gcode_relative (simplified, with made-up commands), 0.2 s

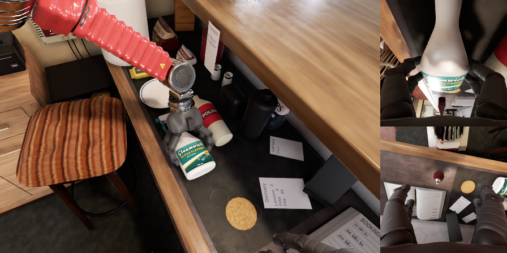R 441 -59 235, 0 0 -100, -1 100 0, 126, tips 18 -74 147, 18 74 147, -18 74 147, -18 -74 147. L 520 298 27, -7 -39 -92, 98 -18 0, 80, tips 18 49 147, 18 -47 147, -18 -48 147, -18 50 147. Camera 312 65 584, 38 44 -81, 79 -61 4

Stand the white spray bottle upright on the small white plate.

T2 G91 G1 X-0.2 Y0.0 Z1.5 A0.0 B0.0 C0.0 S63.9
T2 M100 (thumb) 0.0 -10.5 -3.9
T2 M100 (index) 0.0 13.7 -8.0
T2 M100 (middle) 0.0 12.6 -7.0
T2 M100 (ring) 0.0 -13.5 -7.8
